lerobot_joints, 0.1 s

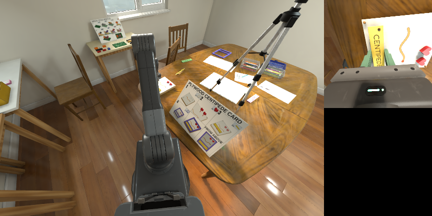R joints -6 63 60 0 57 -28, 699 -2 51, 0 0 -100, 55 -84 0, 35. Torso joints 440. Base. Camera -92 -6 725, 61 -5 -79, -8 -100 0
{"j1.pos": -5.7, "j2.pos": 62.6, "j3.pos": 60.2, "j4.pos": -0.1, "j5.pos": 57.2, "j6.pos": -27.5, "grip.pos": 32, "t1.pos": 440.4, "forward.pos": 0.0, "left.pos": 0.0, "turn_left.pos": 0.0}

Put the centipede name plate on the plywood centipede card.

{"j1.pos": -5.7, "j2.pos": 63.0, "j3.pos": 60.1, "j4.pos": -0.1, "j5.pos": 56.9, "j6.pos": -27.7, "grip.pos": 23, "t1.pos": 440.5, "forward.pos": 0.1, "left.pos": 0.1, "turn_left.pos": 0.0}
